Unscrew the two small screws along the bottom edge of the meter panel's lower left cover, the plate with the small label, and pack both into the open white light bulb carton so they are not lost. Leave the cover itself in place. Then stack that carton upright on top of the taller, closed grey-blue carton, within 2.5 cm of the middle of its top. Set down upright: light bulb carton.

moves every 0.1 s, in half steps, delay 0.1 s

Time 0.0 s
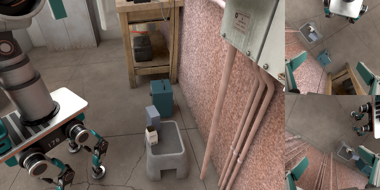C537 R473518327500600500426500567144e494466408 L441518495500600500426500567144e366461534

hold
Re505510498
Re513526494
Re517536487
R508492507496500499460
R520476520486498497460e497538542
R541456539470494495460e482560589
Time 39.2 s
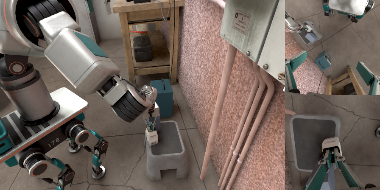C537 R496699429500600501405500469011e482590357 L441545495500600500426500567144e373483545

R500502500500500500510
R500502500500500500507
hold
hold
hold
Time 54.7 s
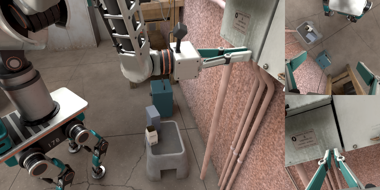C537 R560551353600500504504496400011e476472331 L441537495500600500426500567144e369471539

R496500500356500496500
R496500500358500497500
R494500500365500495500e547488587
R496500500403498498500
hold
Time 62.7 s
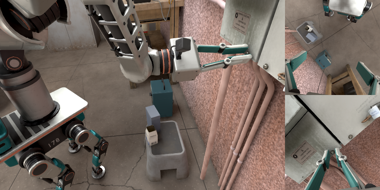C537 R559551353600500504503560420019e469476322 L441537495500600500426500567144e369471539

R500500500643500506500
R500500500643500506500
R500500500643500506500
R500500500643500506500e456550458
R500500500643500506500
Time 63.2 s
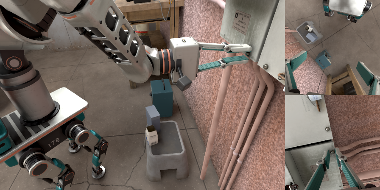C537 R559551353600500504499599510019e459485311 L441538495500600500426500567144e369471539

R500500500641500505500
R500500500641500505500
R500500500618500505500
R500500500573500503500
R500500500533500502500
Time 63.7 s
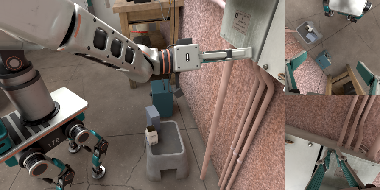C537 R559551353600500504496544590019e450498302 L441537495500600500426500567144e369471539

hold
hold
R500500500
R500500500498500499481
hold
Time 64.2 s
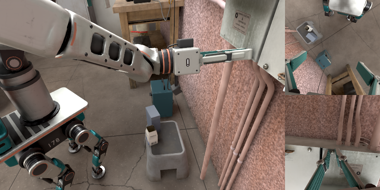C537 R559551353600500504496531595019e448500301 L441537495500600500426500567144e369471539

hold
hold
R500500500494500500500
R500500500456500499500
R500500500410500497500
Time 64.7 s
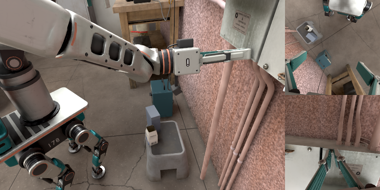C537 R559551353600500504496532595011e448500302 L441537495500600500426500567144e369471539

R500500500374500496500
R500500500361500496500e551432542
R500500500359500495500
R500500500359500495500
R500500500357500494500
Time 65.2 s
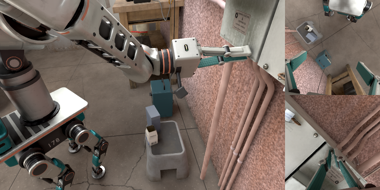C537 R559551353600500504498590543011e456489308 L441537495500600500426500567144e369471539

R500500500357500494500
R500500500357500494500
R500500500357500494500
R500500500357500494500e548456560
R500500500357500494500
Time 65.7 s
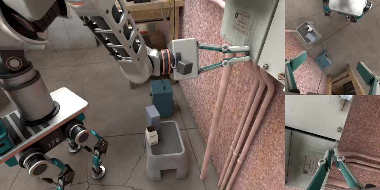C537 R559551353600500504502583445011e466479318 L441537495500600500426500567144e369471539

R500500500359500495500
R500500500359500495500
R500500500358500497500
R500500500356500496500
R500500500356500496500e551476581
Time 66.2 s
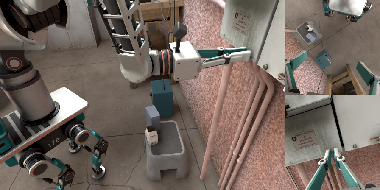C537 R559551353600500504504496400011e475471331 L441537495500600500426500567144e369471539

R500500500357500494500
R500500500357500494500
R500500500365500495510
R500500500403500498508
hold
